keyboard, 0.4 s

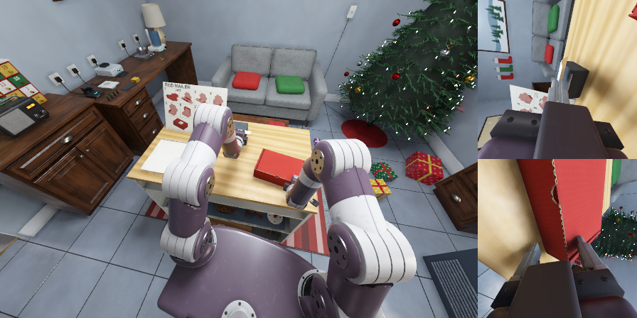R 268 694 389, 27 71 66, 27 -71 65, 72. L 18 596 653, 22 37 90, -9 93 -36, 0. Base. Head 21 52. Camera 1544, 0 78 62, 100 0 0

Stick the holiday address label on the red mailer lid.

R> x2 L> d63 s69 e3
